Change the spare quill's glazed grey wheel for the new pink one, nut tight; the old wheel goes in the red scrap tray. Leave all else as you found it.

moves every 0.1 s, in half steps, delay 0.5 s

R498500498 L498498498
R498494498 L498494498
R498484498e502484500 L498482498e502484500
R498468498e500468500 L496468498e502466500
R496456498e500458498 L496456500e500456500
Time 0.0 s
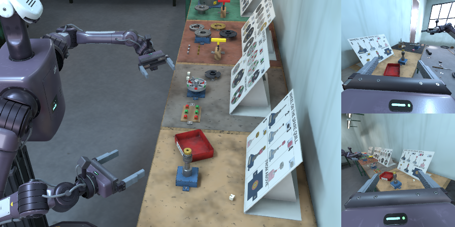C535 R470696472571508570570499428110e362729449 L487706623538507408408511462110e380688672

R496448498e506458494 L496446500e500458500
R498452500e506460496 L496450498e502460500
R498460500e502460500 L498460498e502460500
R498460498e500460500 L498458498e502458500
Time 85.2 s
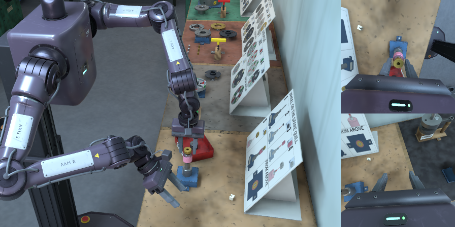C535 R507733472563575482473500404060e396679437 L514736529499600500400499502037e492634593

L496498502500390500500e500500496
L496498504502390500500e498504494
L498498502502392500500e500502492
Re504506502 L498498502500390498500e500502494
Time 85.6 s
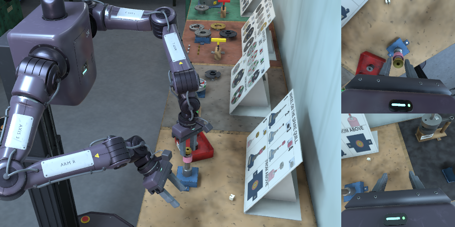C535 R507733472563575482473500404060e396679437 L514736529500600500432500427037e492639595

L498498502500390498500e502498496
L498498504500392500500e500502496
L496500504500390500500e500504496
L498498502500390500500e500500494
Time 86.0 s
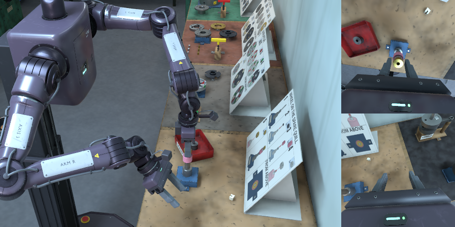C535 R506733472563575482473500404060e396679437 L513736529499600501508501400037e492639595

L498498502500392500500e498498494
L496500502500390500500e498504496
L496498502500390500500e500502496
L498498502500392500500e500508496
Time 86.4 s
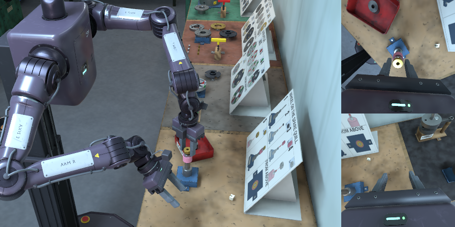C535 R506733472563575482473500404060e396679437 L514736529500600500579500439037e492639595

L498498502500392500500e500506496
L498500504500390500500e500508498
L498498504500390500500
L498498504500398500500
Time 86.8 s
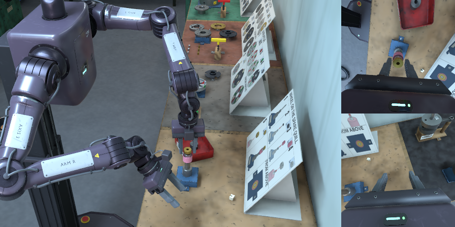C535 R507733471563575482473500404060e396679437 L513736529500600500598500518037e492639595

L498500504502438500500
L498500502500480500500
hold
L496498502500500500463
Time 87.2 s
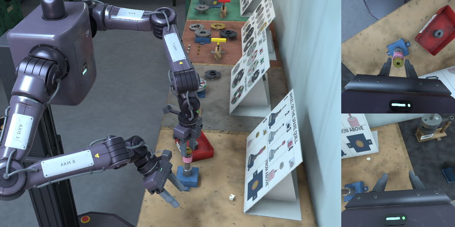C535 R506733472563575482473500404060e396679437 L514736529500600500553500585037e492640595

hold
hold
hold
hold
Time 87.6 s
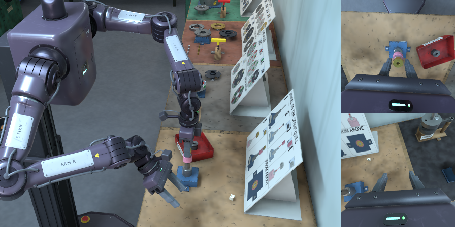C535 R507733472563575482473500404060e396679437 L514736529499600500517500599037e492644596

hold
hold
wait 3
L498498502500508500500
L498498502500546500500
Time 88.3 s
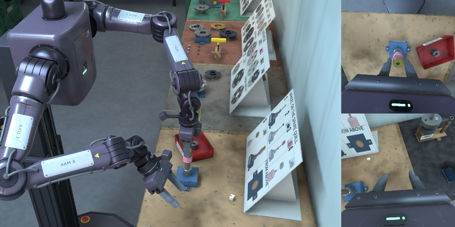C535 R507733472563575482473500404060e396679437 L513736529499600500517500599037e492644596

L498498502500588500500e501474488
Re502504504 L498498502500606500500
L498498502498608500500
L498498502498608500500
